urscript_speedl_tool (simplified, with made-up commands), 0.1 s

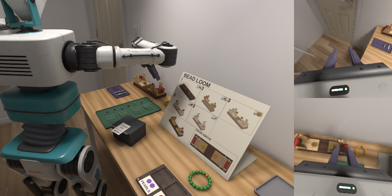R 50 442 1108, 40 88 26, 54 1 -84, 29. L -641 271 1204, 24 71 66, 94 0 -34, 46. Camera 586, -1 47 88, 100 2 0

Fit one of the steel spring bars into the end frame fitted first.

right: speedl(in_tool([-0.147, -0.131, -0.101, 0.00, 0.41, -0.03]), a=5)
right: rq_move(200)
left: speedl(in_tool([0.000, 0.000, 0.000, 0.00, 0.00, 0.00]), a=5)
left: rq_move(163)
